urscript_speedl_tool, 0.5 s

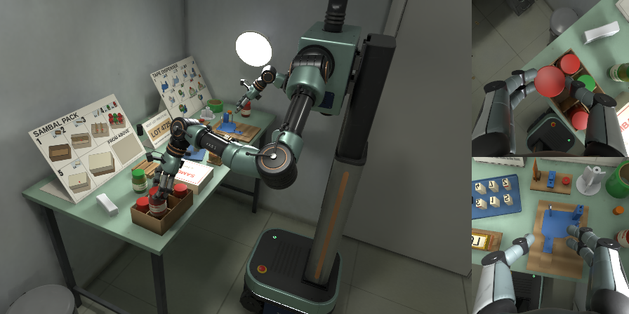R 55 697 1567, -56 82 13, 23 0 97, 50, tips 0 -34 145, 12 33 147, -12 33 146. L -218 685 852, -40 90 -17, -38 0 92, 39, tips 0 28 145, 12 -27 146, -12 -28 146. Base. Camera 847, 3 54 84, 100 -6 0

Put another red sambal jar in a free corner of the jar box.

speedl(in_tool([0.000, 0.000, 0.000, 0.00, 0.00, 0.00]), a=5) # right
rq_move(154) # right
set_thumb([0.000, 0.000, 0.000]) # right
set_index([0.000, 0.000, 0.000]) # right
set_middle([0.000, 0.000, 0.000]) # right
speedl(in_tool([-0.050, 0.000, 0.103, 0.00, 0.00, 0.00]), a=5) # left
rq_move(205) # left
set_thumb([0.000, 0.000, 0.000]) # left
set_index([0.000, 0.000, 0.000]) # left
set_middle([0.000, 0.000, 0.000]) # left
set_base([0.000, 0.000, 0.000])
